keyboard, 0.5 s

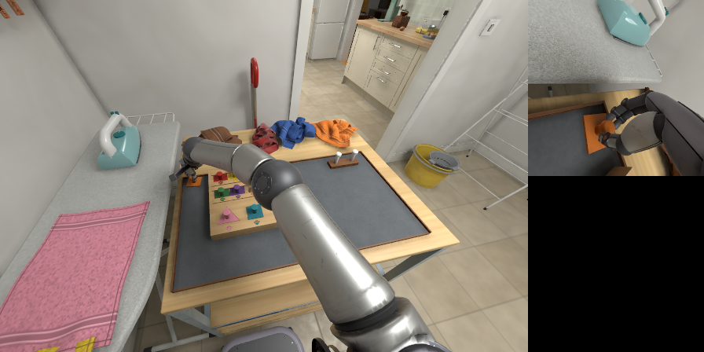R -259 511 476, 1 100 0, -68 0 74, 14, tips 13 26 104, 20 54 105, 5 52 105, -8 34 55. Base. Head -12 47. Camera 1402, 0 73 68, 100 0 0

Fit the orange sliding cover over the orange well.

> d20 r54 s3 k1 q1 x14 thumb 0 2 -1 index -1 -3 -2 middle 0 -1 0 ring 0 0 -3
